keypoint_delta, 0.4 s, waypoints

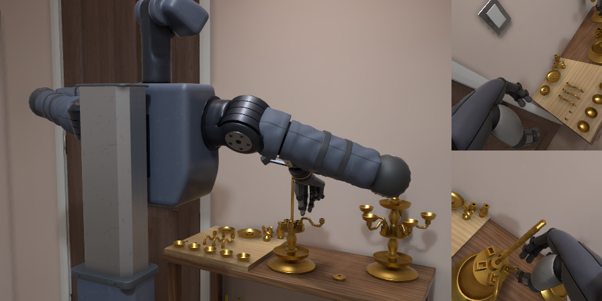R 242 340 1387, 4 99 10, 52 -11 85, 19, tips 15 30 125, 24 63 125, 6 64 126, -10 41 64, -21 39 59. L -175 185 1587, 0 100 0, -84 0 -54, 47, tips 15 -16 124, 24 -78 126, 7 -77 125, -10 -40 66, -22 -39 59. Base. Camera 529, 0 12 99, 100 0 0

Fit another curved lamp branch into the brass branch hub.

R486349527497501493492501506t500500500i500501500m500500500r500500501l500500500 L500500500503500503496500498i500500500m500500500r500500499l500500500 B500500500
